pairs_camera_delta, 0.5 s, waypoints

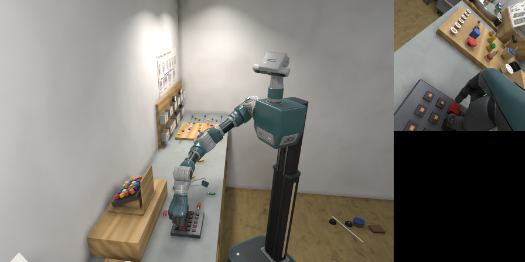R -63 411 1146, 0 92 39, -17 38 -91, 12, tips 16 27 125, 15 64 125, 7 44 64, -10 43 56, -22 42 51. Base. Camera 866, 0 -92 -39

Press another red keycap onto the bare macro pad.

position x=+0 y=-20 z=-1 rotation rx=+0.1 ry=+1.4 rz=+0.5 grip=+1 thumb thumb_x=+0 thumb_y=+0 thumb_z=+0 index index_x=+0 index_y=+2 index_z=+0 middle middle_x=-1 middle_y=-1 middle_z=+10 ring ring_x=+0 ring_y=-3 ring_z=+8 little little_x=+0 little_y=-3 little_z=+8 | base forward=+0 left=+0 turn_left=+0.0
